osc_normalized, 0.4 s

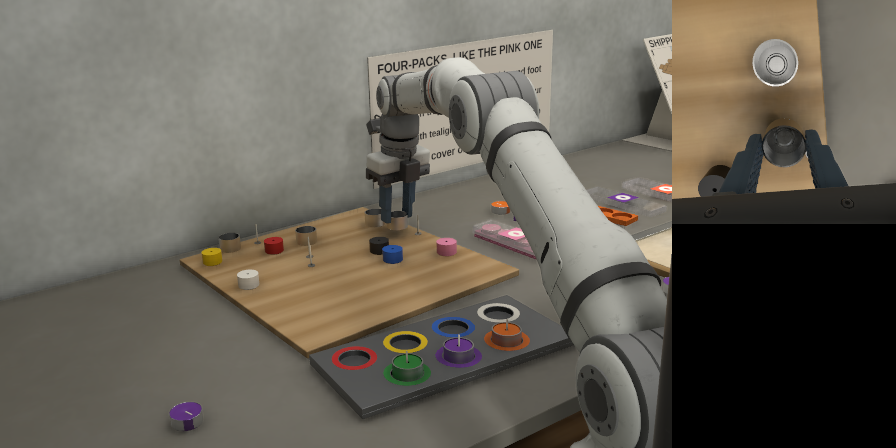R 769 -224 54, 10 0 -99, 0 -100 0, 38. Base. Camera -315 558 529, 81 -48 -35, -53 -84 -6

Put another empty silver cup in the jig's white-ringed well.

[-0.125, 0.032, 0.208, 0.000, 0.000, 0.000, 0.31, 0.000, 0.000, 0.000]
